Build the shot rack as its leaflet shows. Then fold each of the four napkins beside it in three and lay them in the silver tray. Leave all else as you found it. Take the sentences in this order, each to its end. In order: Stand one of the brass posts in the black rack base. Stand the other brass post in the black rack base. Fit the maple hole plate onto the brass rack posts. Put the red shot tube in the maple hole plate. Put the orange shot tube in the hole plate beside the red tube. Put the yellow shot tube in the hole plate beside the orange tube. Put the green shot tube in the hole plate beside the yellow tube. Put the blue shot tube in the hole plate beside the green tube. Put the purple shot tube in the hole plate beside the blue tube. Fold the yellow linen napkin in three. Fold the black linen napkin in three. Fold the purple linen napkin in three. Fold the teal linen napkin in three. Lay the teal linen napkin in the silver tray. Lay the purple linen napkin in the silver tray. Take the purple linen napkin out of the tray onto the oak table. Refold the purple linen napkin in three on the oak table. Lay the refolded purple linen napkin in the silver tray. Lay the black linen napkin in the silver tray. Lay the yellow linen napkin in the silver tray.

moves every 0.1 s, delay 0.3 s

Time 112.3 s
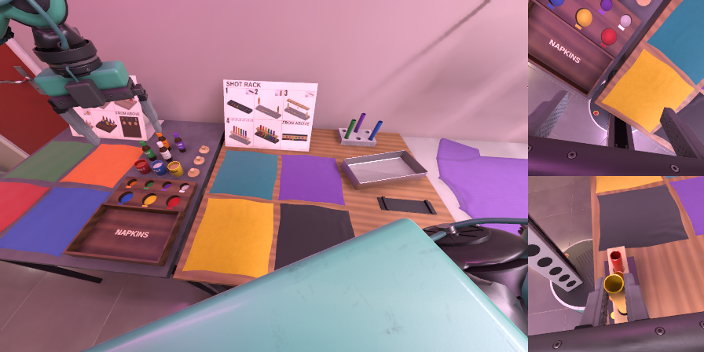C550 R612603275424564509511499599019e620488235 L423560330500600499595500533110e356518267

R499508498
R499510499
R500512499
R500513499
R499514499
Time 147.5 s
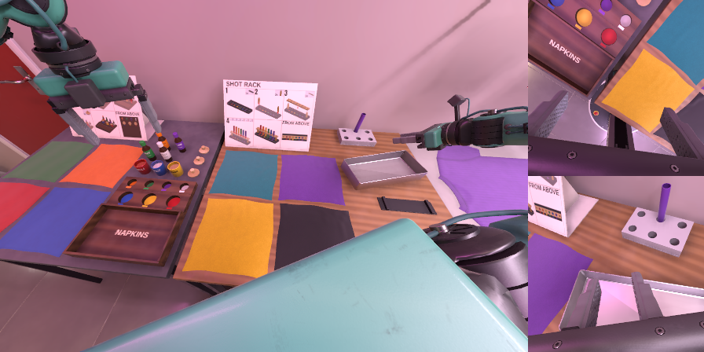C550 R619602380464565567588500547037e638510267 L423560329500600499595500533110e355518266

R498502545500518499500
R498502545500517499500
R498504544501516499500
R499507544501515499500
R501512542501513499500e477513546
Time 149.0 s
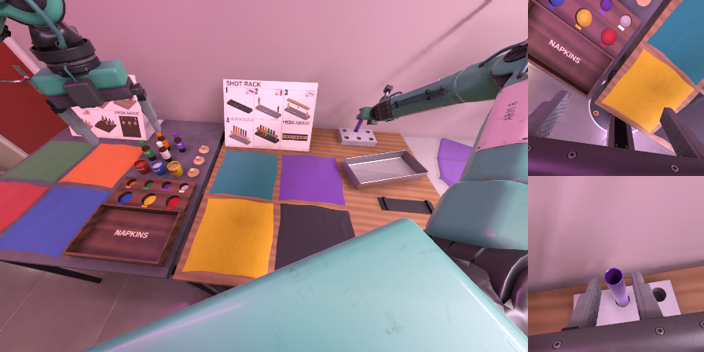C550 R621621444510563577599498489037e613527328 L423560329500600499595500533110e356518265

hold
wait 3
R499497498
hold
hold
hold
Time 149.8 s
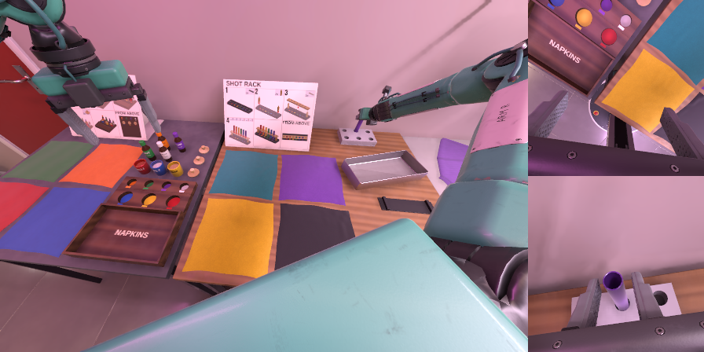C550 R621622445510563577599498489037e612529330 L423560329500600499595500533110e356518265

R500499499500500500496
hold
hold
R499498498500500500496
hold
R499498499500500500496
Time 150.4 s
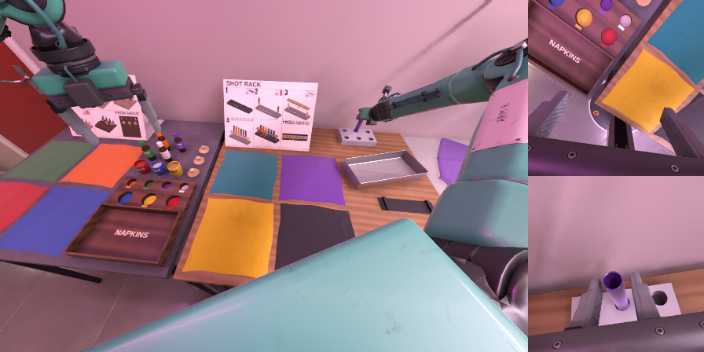C550 R621622445510563577599498489033e612529330 L423560329500600499595500533110e356518265

R500498499
R500498498500500500496
hold
R499498499501500500496
R499498499
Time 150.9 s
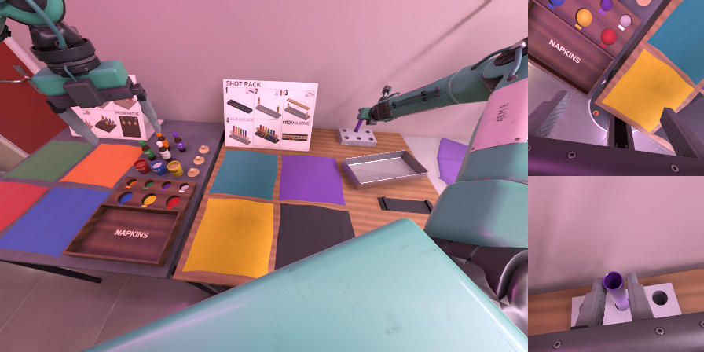C550 R621622445510563577599498489025e612529330 L423560329500600499595500533110e356518265

R500498498500500500496
hold
hold
hold
R500491499
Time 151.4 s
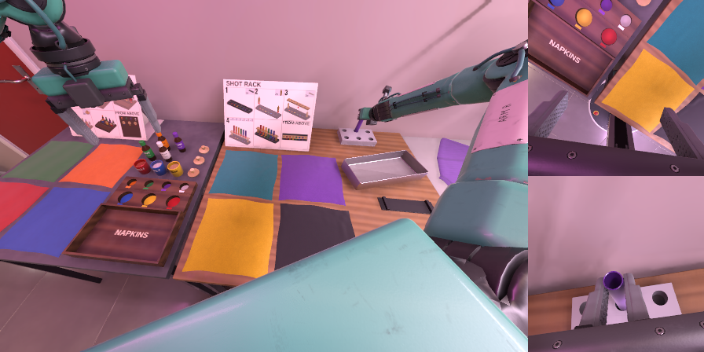C550 R621622445510563577599498489019e613529330 L423560329500600499595500533110e355518265

R499481498
R498469495
R498462489
R498465476
R497473463500500499500
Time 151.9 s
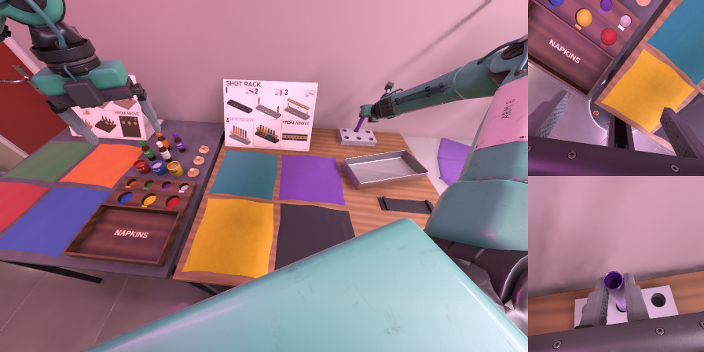C550 R621617445509563577599499489019e611526329 L423560329500600499595500533110e355518265

R497480455
R498483453500498500500
R497487452499494500500
R497490452499490500500
R498494453500487500500
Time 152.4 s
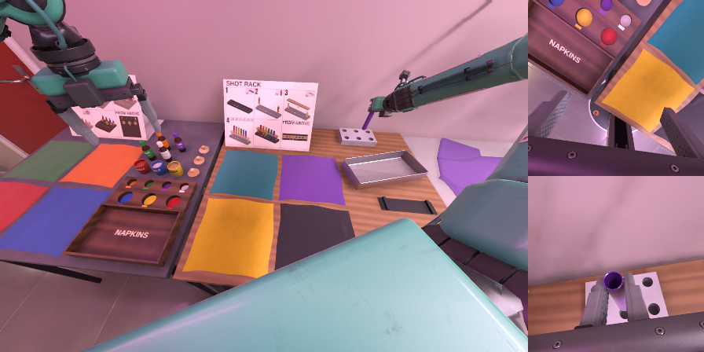C550 R619602428510563577599498489019e616509316 L423560329500600499595500533110e356518266

R498497454500484500500
R498498455499483500500
R498498456499482501500
R498499455499482501500
R498499454500482500500e512503463
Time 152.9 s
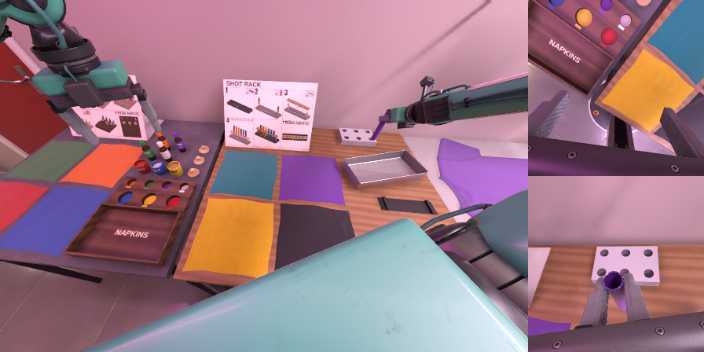C550 R618599404492563577599498512019e630506291 L423560329500600499595500533110e355518266

R499498455500482500500e508500466
R499498455499482500500
R500499454499482500500
R500499453499482500500
R503499451500482500500
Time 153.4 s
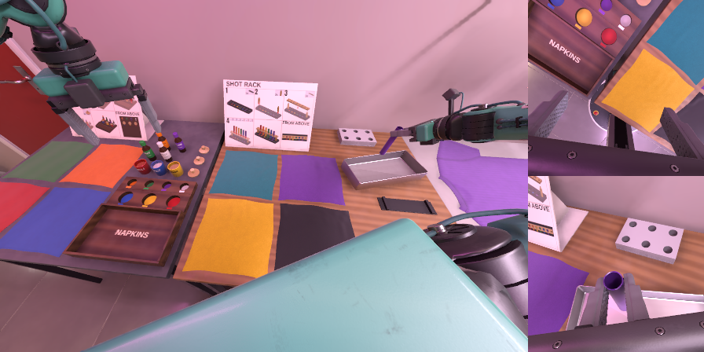C550 R617599380468563570590499543019e637508269 L423560329500600499595500533110e355518266

R505499450500482500500
R507499450499483500500
R509499450499483500500e495494481
R512499451500484500500e495495483
R514499451500485500500
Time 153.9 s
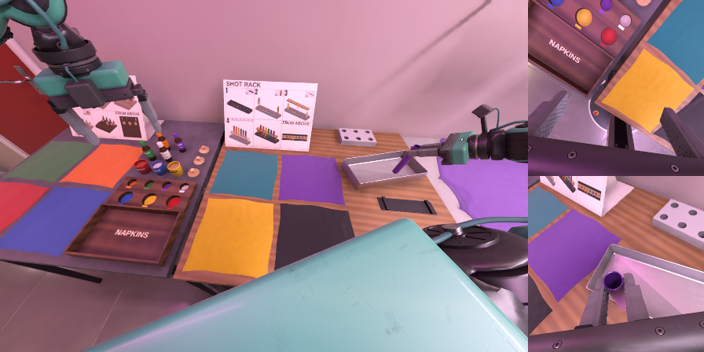C550 R618599355447564556572499569019e638508251 L423560329500600499595500533110e355518266

R517500452500485499500
R518500453500486499500
R520500453500487500500
R520500453500487500500e497498490
R521500453500487500500
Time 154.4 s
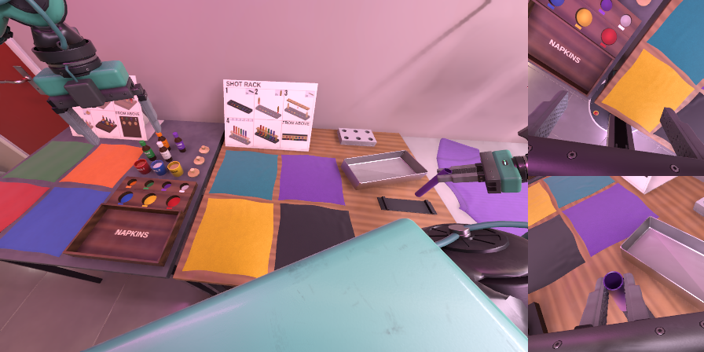C550 R625600329434564539550499586019e635506240 L423560330500600499595500533110e355518266

R520500453500487499500
R521500453500487499500
R521500453500487499500e499501495
R521501453499488500500e499500495
R518501453499489500500e498501493
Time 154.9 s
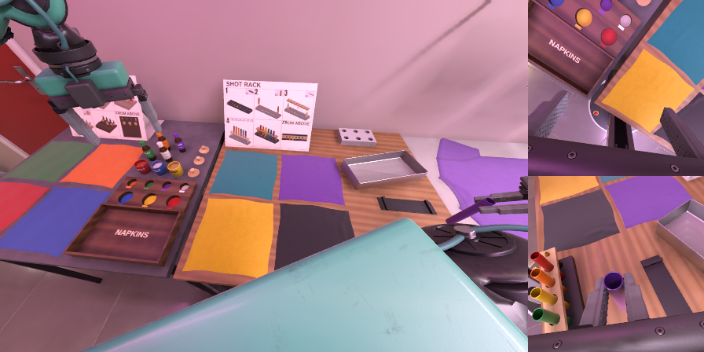C550 R635600304427564524530498595019e634506232 L423560330500600499595500533110e355518266

R512502454500492499500e495499488
R506503456500495499500e493498485
R501502465e494497488
R499502476
R499501488
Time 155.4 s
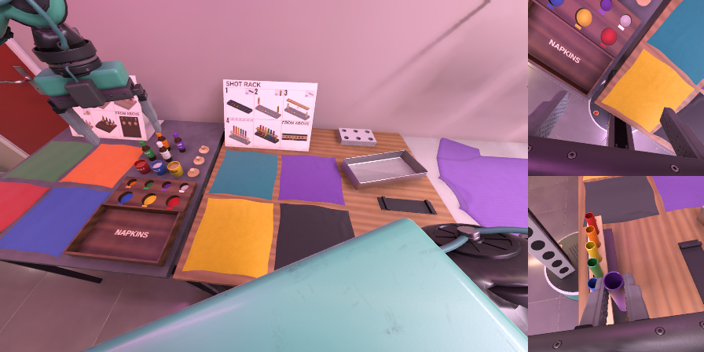C550 R643602281424564511513499599019e632506226 L423560330500600499595500533110e355518266

hold
hold
hold
R500499498
R500500497
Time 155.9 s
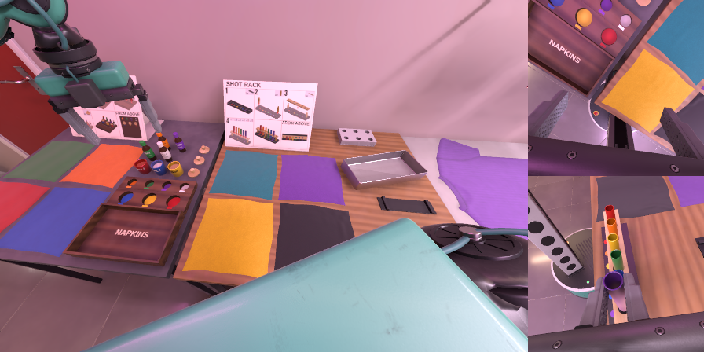C550 R643603271424564509511499599019e630506222 L423560330500600499595500533110e355518267

R499501498
R499502499
R500504499
R500506499
R499508499
R499510499
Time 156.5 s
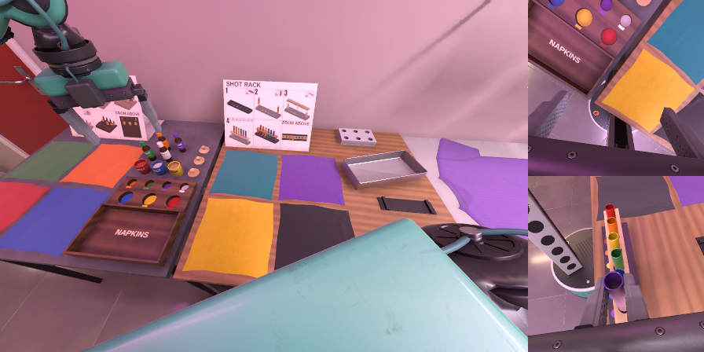C550 R643604271424564509511499599019e630506222 L423560330500600499595500533110e355518267

R500512499
R500513499
R499514499
R499515498
R499515499
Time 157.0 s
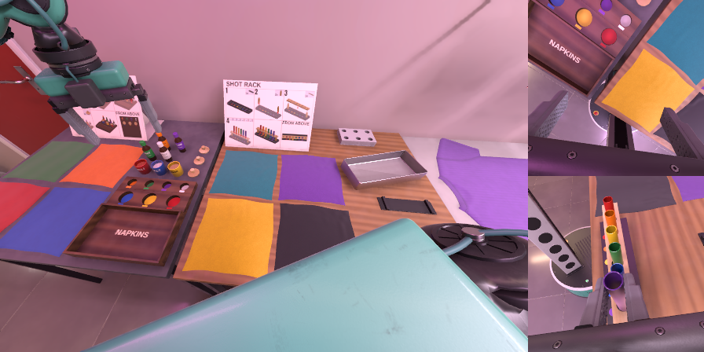C550 R643609271424564509511499599019e632509223 L423560330500600499595500533110e355518267

R500514499
R500511499
R500508499
R499507499
R499506499
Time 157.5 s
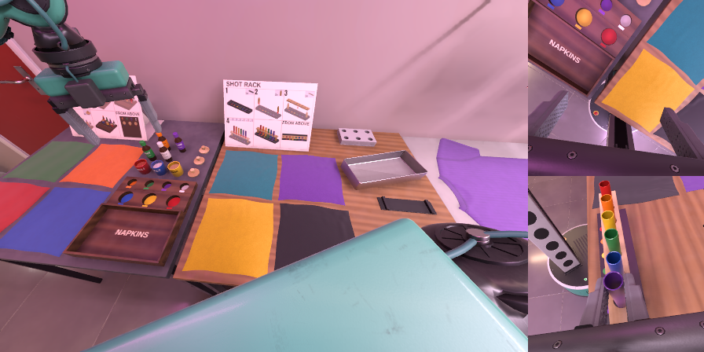C550 R643617271424564509511499599019e635515224 L423560330500600499595500533110e355518267

R500505499
R500504498
R499503498
R499502499
R499501499
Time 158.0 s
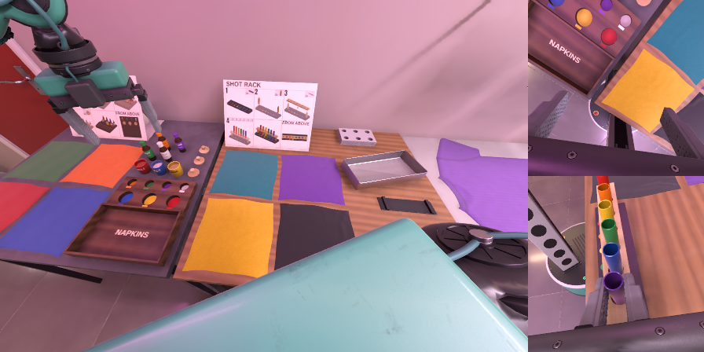C550 R643622271424564509511499599019e637517225 L423560330500600499595500533110e355518267

hold
hold
R500500499500500500518
hold
hold
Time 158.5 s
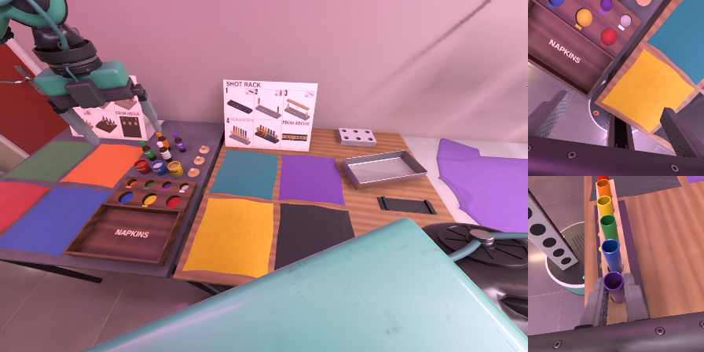C550 R643623271424564509511499599019e638518225 L423560330500600499595500533110e355518267

hold
hold
hold
hold
hold
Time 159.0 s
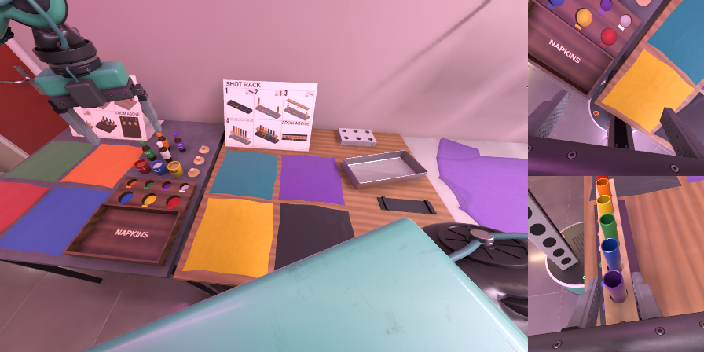C550 R643623271424564509511499599037e638518225 L423560330500600499595500533110e355518267

R499500499
hold
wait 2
R504493498500500500505
R509486498
R516478498e497491504
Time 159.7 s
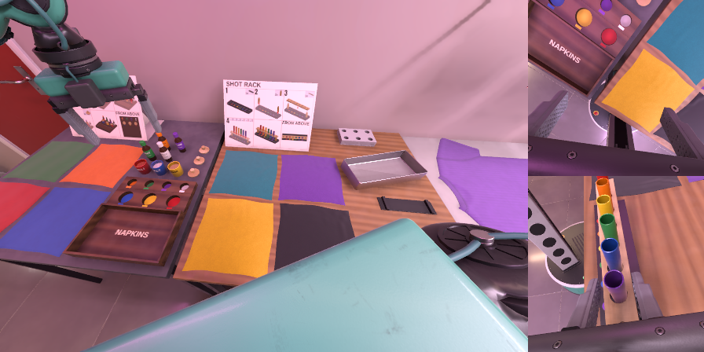C550 R643623271424564509511499599037e638518225 L423560330500600499595500533110e355518267

R520471501
R518468510
R514467519
R511468526
R509470529
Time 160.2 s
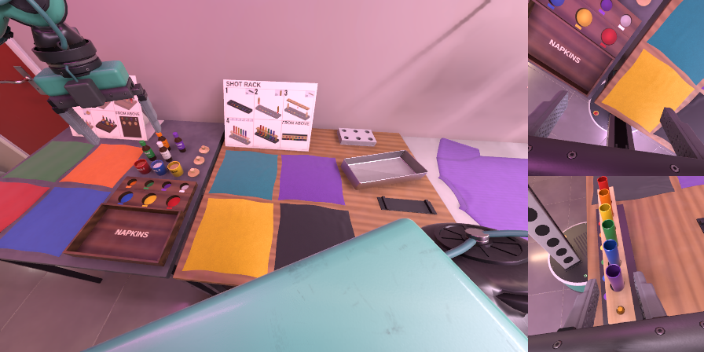C550 R650613272424564509511499599042e636515226 L423560330500600499595500533110e355518267

R505472531500500499500
R502473533500501498500
R499475535500502496500e498488516
R496478536499503495500e496486517
R494479536499503494500e496487515
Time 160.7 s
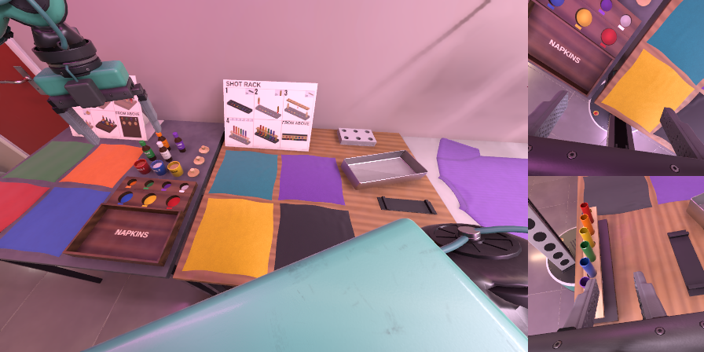C550 R656597287425565509511500599042e636511232 L423560330500600499595500533110e355518266

R493480536500503494500e496489514
R494480534500503494500e495489515
R494482532500503495500e496490515
R495485525500502496500
R497490516500501497500
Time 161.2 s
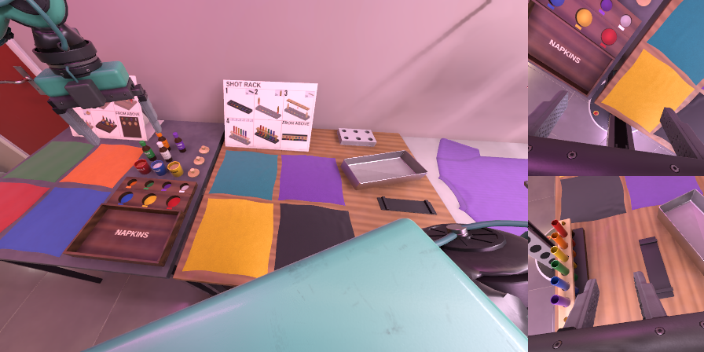C550 R654585307432573511516500599042e634504240 L423560330500600499595500533110e355518266

R498494507500501499500
hold
R499499499
hold
hold
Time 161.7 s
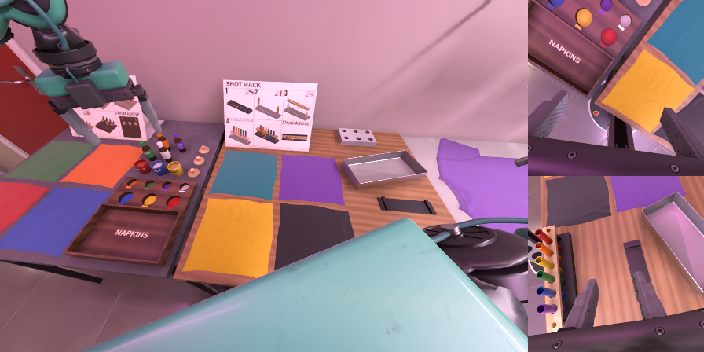C550 R653580318437577512518500598042e633500245 L423560329500600499595500533110e355518266

R498499500
R494501502501499502500
R488503506501498504500
R482505510501497506500
R475506514502496508500e510517504
R468506517502495510500e513522504
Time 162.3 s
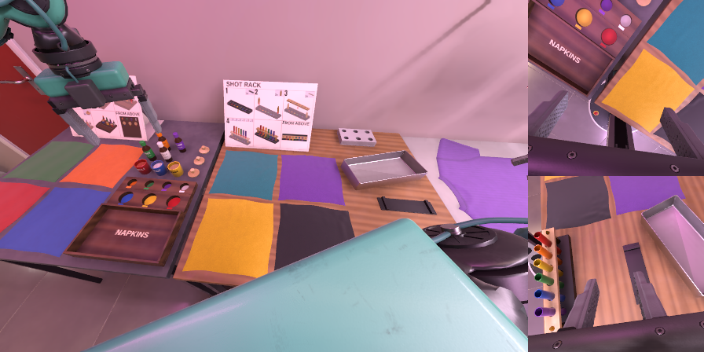C550 R651581319435575512518500598042e633501246 L423560330500600499595500533110e355518266

R462504519503494512500e514524506
R456503521503493514500e515527511
R450501523503491515500e516531515
R445498523503489516500e515533518
R441495521502488516500e514536521
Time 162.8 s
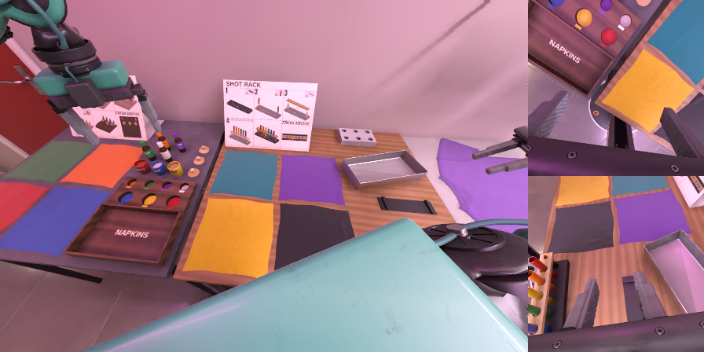C550 R635584329422562508509498600042e639510248 L423560330500600499595500533110e355518266

R438492518502487516500e512537524
R436490516502486515500e510538528
R435490513502485514500e507539533
R434489509502484513500e503537538
R433488505501484512500e499537542
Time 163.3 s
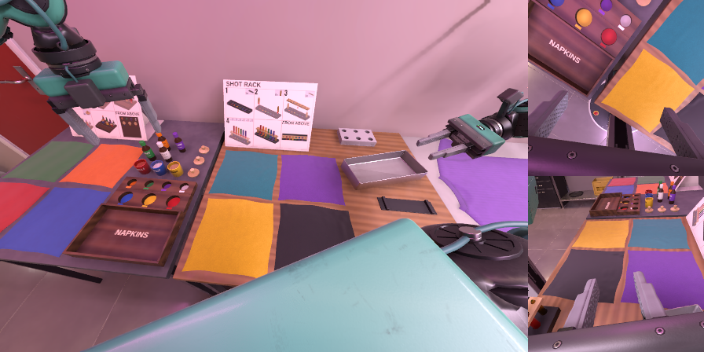C550 R604583342407536491487493599042e646528258 L423560329500600499595500533110e355518266

R433487501501483511500e496537543
R432486497502482509500e491535548
R432486491503481507500
R433487485504481505500
R435490479507480501500
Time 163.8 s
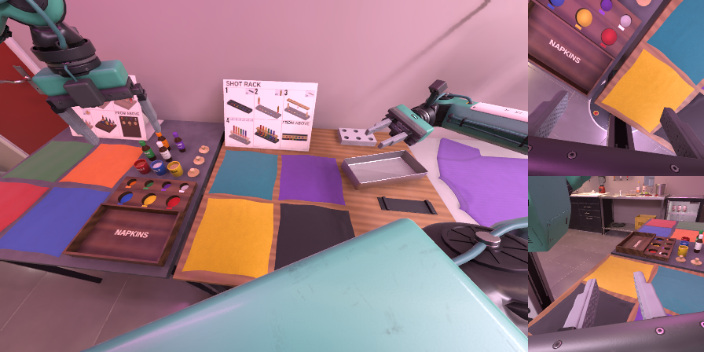C550 R568577347409516462459484590042e648548278 L423560329500600499595500533110e355518266

R437496473512479497500e472517553
R442505470517479493500e469506551
R450512471522481489500e466497548
R459518475525484487500e467491542
R467520481528486488500e469484536
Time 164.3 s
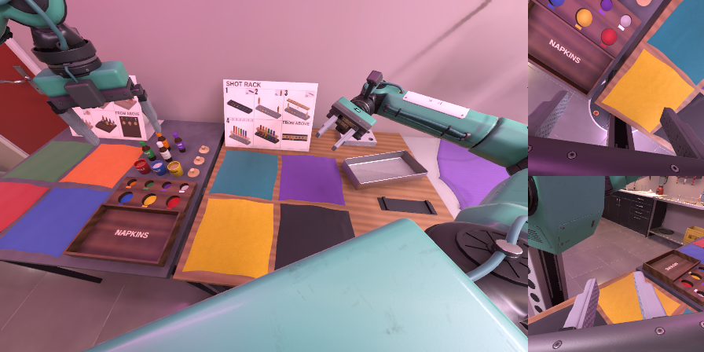C550 R532573337430523432429473565042e638562305 L423560329500600499595501533110e355518266

R474520487529487489500e470480530
R477517493530488489500e470476528
R480515498530489490500e471472524
R482511501530489492500e472470520
R484507504529490494500e473470516
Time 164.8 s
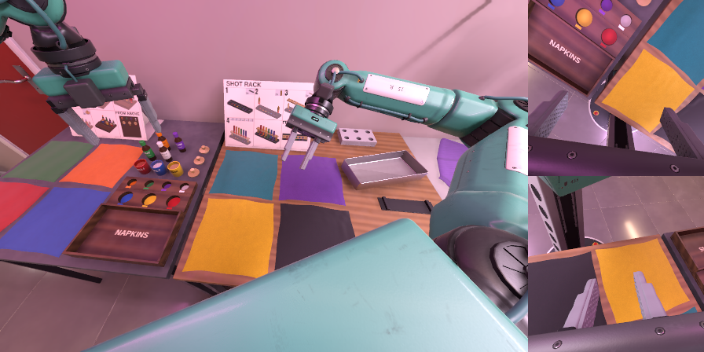C550 R512583328461569439408471526042e622556327 L423560329500600499595500533110e356518266

R486503506528491495500e475469512
R488500508526491495500e476467509
R489497508525491496500e477468506
R489495508523492497500e479471504
R491494508521493498500e482473501
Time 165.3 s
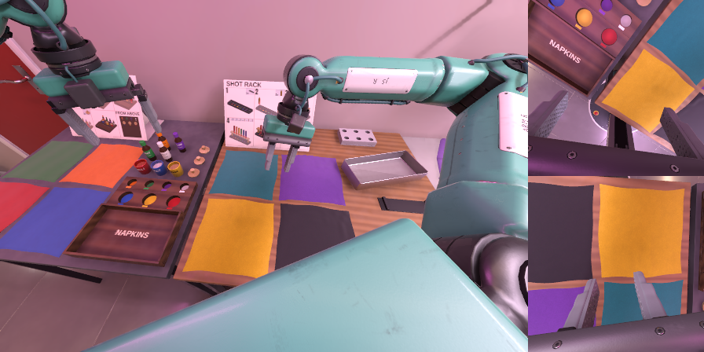C550 R503587331482596480402480493042e607539337 L423560329500600499595500533110e356518266

R492493507518493498500e484475500
R493492506516494498500e486479500
R494493505514495499500e488482498
R495494504511496499500e491485498
R497494502508497499500e493489499
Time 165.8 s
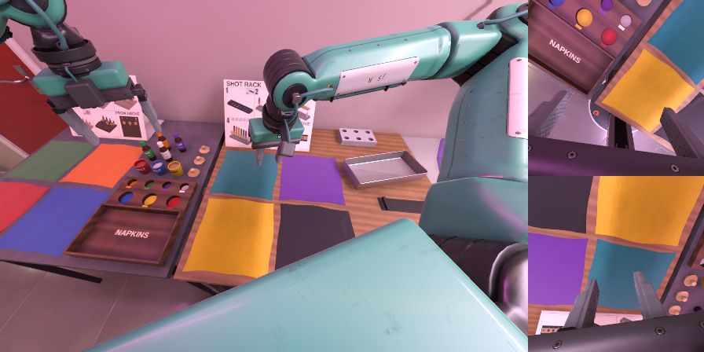C550 R498585336488598516404493474042e597524339 L423560329500600499595500533110e356518266

R498495501506498500500e495492499
R499497500503499500500
R500499500501499500500
hold
hold
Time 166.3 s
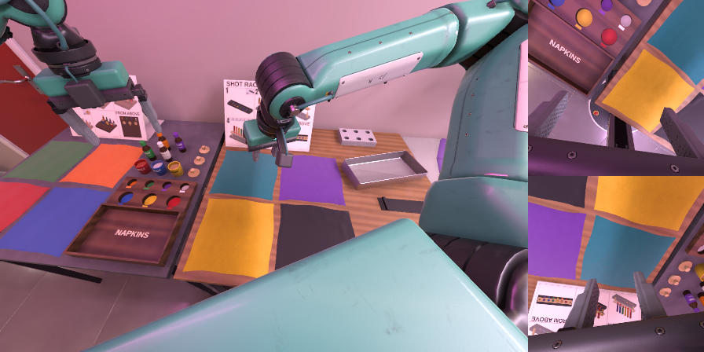C550 R496582338489594532406500467042e592516338 L423560329500600499595500533110e356518266

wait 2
B499500499
B494502492
B485505478
B475508462
R502497495501500500500 B466511449
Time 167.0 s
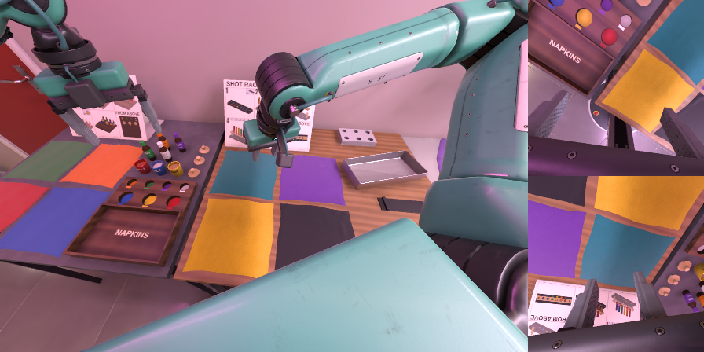C550 R496582338488594532406500467042e592516338 L423560329500600499595500533110e356518266

B459514439
B455516432
B454517430
B456516432
B460514438
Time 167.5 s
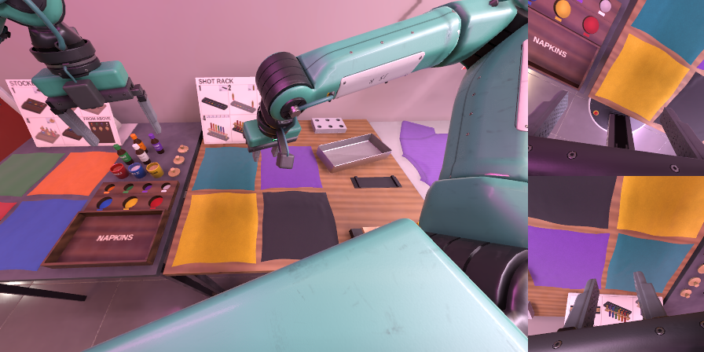C550 R496582337489594532406500467042e592515337 L424560328500600499595500532110e356518265

B465512448
B473509461
B484505476
B494502490
hold
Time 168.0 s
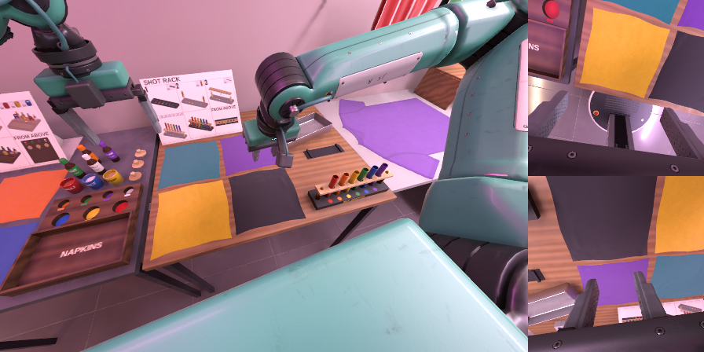C550 R496582338489594532406500467042e592516338 L423560329500600499595500533110e356518266

hold
hold
hold
R497503494500500500504 L499505494501500500460
R491509493 L497514492502500501460
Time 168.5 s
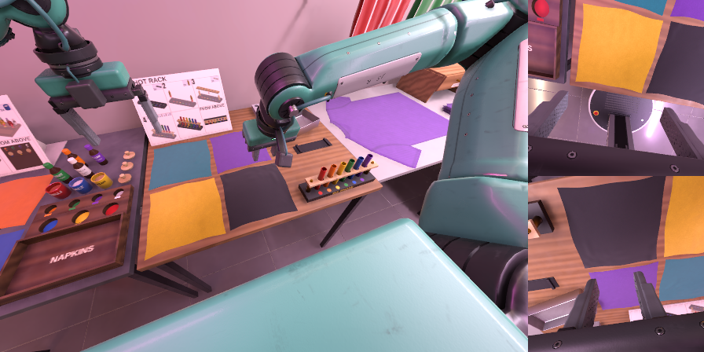C550 R496582338489594532406500467042e592516337 L423561329500600499595500533110e356518265

R484516491 L494524488503500501460
R480520487 L492531483505500501468
R478523483 L491535480506500502500
R477524482 L492536478506500502500e486515482
R477524483 L492536479505500502500e486515481
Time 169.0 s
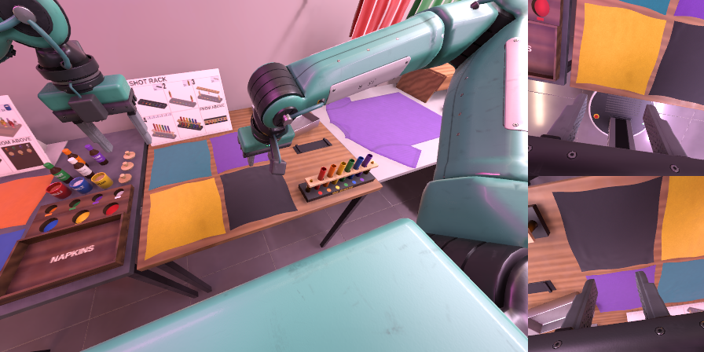C550 R492586336489594532406500467046e586516340 L422566326499600502595500532059e353521263

R477524483500501500500 L492536480505500502500e487518483
R477525483 L492537480506500502500e487519482
R477525484 L492537479506500502500
R477524483 L492537478506500502500
R477524483500500501500e459513503 L492536479506500502500
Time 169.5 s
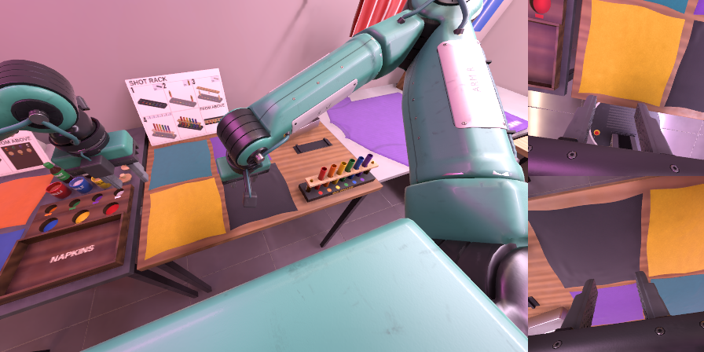C550 R479599328489594532406501467046e564518348 L417586316495599512595500533046e345530253

R477524484 L492536480505500502500
R478525484 L493536480505500502500
R479527484 L493537480505500502500
R481528486 L494537481505500502500e494521483
R483529488 L494539485505500502500e496521487
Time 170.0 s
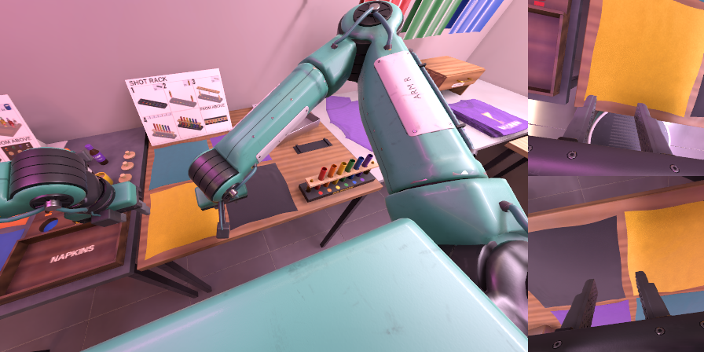C550 R466613319489594533405500468046e541525351 L412607305492597523595500532046e338542243

R487532490 L496540489e497522492
R491533493 L499539492502500501500
R495532496500501500500 L500537495
R497525498 L501529498
R499517498 L501520499
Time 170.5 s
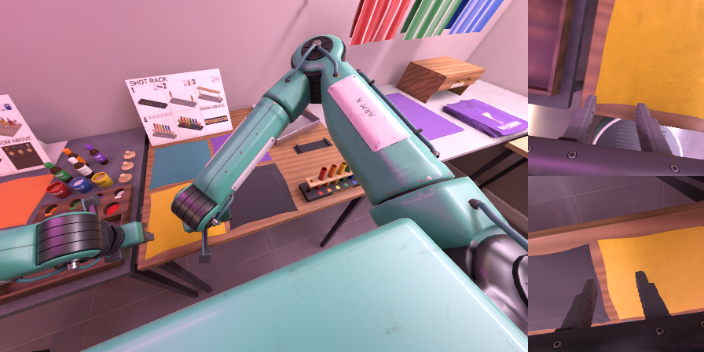C550 R455630313489594533405500467046e524537350 L408629297489594531595500532046e336554235

R500508499 L501509499
hold
hold
hold
hold
